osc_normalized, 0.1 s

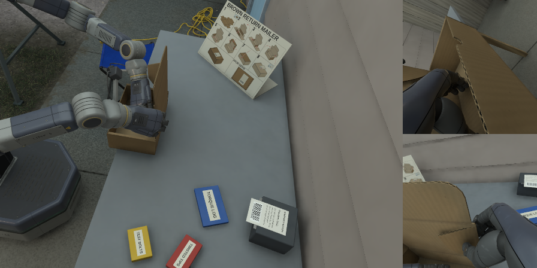R 684 -85 989, 7 70 -71, 100 -10 1, 3, tips 13 38 122, 20 55 124, 4 56 124, -12 59 121, -28 55 109. L 633 38 834, 46 -3 -89, -1 100 -4, 90, tips 8 6 124, 17 -99 125, 4 -98 125, -12 -98 122, -28 -99 105. Base. Camera 793 -675 1663, 4 63 -77, 98 12 15

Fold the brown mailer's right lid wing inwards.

[0.000, 0.003, 0.000, 0.000, 0.000, 0.000, 0.87, 0.000, 0.000, 0.000, 0.000, 0.000, 0.000, 0.000, 0.000, 0.000, 0.000, 0.000, 0.000, 0.000, 0.000, 0.000, 0.000, 0.003, 0.000, 0.000, 0.000, 0.000, -0.81, 0.000, 0.000, 0.000, 0.000, 0.000, 0.000, 0.000, 0.000, 0.000, 0.000, 0.000, 0.000, 0.000, 0.000, 0.000, 0.000, 0.000, 0.000]
